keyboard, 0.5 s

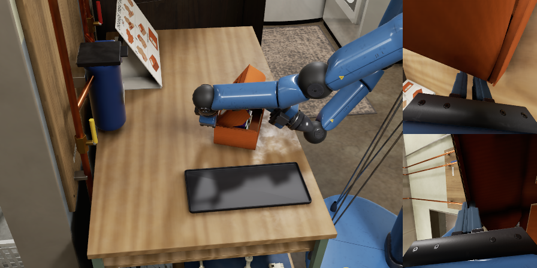R 195 880 1222, -85 -48 19, -47 88 11, 2. L 51 976 1229, 13 81 58, -18 59 -79, 16. Base. Camera 1822, 1 65 76, 100 -1 0

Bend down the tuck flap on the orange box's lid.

R> f1 j1 z40
